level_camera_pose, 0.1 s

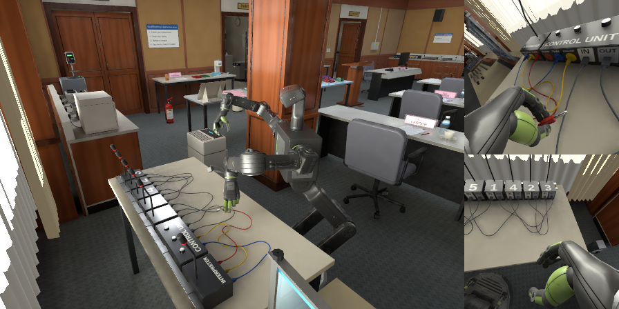R -55 563 1636, 37 87 -33, -93 37 -7, 44, tips 15 17 124, 24 76 125, 7 77 125, -10 41 66, -21 39 60. L -26 763 1079, -4 100 0, -4 0 100, 9, tips 15 -33 124, 24 -57 125, 6 -57 125, -10 -43 56, -22 -42 51. Base. Camera 1642, 0 40 91, 100 0 0
R486641659537587467407537493044t500500500i500500500m500500500r500500500l500500500 L494691520496600500496500600009t500500500i500500500m500500500r500500500l500500500 B500500500

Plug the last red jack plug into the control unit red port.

R486641659537587467407537493045t500499500m500501500 L496692504496600499468500595000t501488496i499506498m499506497l501501501
